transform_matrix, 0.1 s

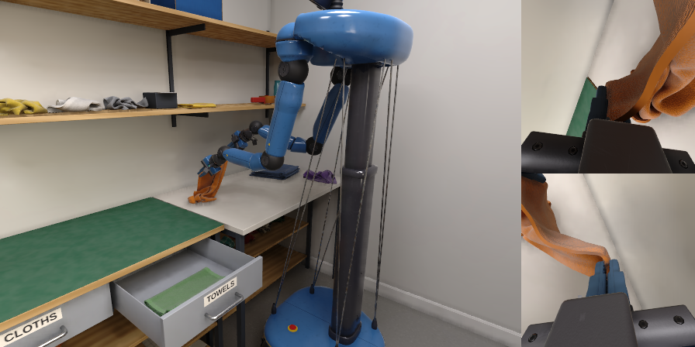R 643 -4 1063, 77 19 -61, 63 -24 73, 6. L 672 172 954, 80 2 -60, -58 -20 -79, 7. Base. Camera -585 1248 1383, 60 -76 -25, -78 -62 1
right matrix: 0.011 0.634 0.773 0.643 0.953 -0.242 0.185 -0.004 0.304 0.734 -0.607 1.063; gripper: 0.006
left matrix: 0.136 -0.582 0.802 0.672 -0.980 -0.200 0.020 0.172 0.149 -0.788 -0.597 0.954; gripper: 0.007
base: 0.000 0.000 0.000

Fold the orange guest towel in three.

right matrix: 0.002 0.612 0.790 0.635 0.962 -0.217 0.166 -0.026 0.273 0.760 -0.590 1.072; gripper: 0.007
left matrix: 0.094 -0.599 0.795 0.657 -0.990 -0.141 0.011 0.165 0.105 -0.788 -0.606 0.984; gripper: 0.000
